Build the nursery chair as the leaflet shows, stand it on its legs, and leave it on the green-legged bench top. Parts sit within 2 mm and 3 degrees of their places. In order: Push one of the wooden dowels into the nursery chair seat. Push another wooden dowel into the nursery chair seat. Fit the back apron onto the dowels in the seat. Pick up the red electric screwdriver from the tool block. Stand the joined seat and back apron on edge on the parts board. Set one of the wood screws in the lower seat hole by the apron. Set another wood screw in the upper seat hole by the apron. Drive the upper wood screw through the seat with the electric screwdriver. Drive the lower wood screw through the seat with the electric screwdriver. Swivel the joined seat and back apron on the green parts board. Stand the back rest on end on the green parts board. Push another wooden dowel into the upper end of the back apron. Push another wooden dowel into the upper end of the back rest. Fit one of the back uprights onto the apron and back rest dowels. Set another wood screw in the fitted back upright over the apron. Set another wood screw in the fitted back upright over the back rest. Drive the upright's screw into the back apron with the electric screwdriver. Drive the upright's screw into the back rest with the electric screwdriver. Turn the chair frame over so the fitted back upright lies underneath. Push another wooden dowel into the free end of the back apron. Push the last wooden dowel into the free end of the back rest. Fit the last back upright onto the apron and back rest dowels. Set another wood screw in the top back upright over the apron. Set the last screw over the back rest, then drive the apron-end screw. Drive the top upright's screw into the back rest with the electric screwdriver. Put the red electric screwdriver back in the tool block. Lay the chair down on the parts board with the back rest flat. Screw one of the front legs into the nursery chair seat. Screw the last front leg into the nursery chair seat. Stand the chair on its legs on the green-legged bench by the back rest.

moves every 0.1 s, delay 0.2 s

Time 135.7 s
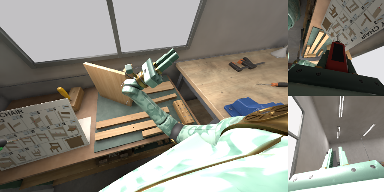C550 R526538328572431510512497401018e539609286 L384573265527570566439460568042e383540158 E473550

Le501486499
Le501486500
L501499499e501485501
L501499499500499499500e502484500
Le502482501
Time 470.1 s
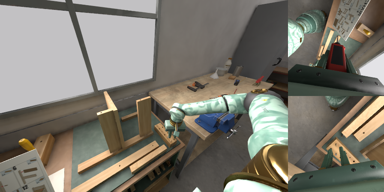C532 R544639345500600500400500498022e602549319 L389535277520596520432499573042e374523207 E469532

hold
hold
R499508499
R498517499
R499519499
R500515500
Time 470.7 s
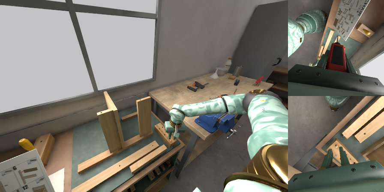C532 R544642345500600500400500498022e602550319 L389535277520596520432499573042e374523207 E469532

R500513499
R500512500e495500504
R500507500
hold
hold
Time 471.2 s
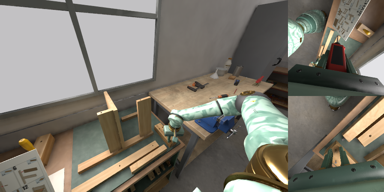C532 R544650345500600500400500498022e598552322 L389535277520596520432499573042e374523207 E469532

R501499499500500500495
hold
R500500500500500500495
R500500500
R500500500500500500496
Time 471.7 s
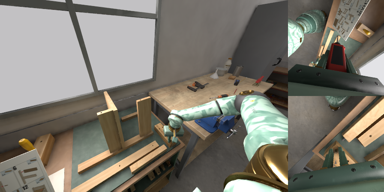C532 R544650345500600500400500498013e598552322 L389535277520596520432499573042e374523207 E469532

hold
R501499499500500500497
hold
hold
R500500500
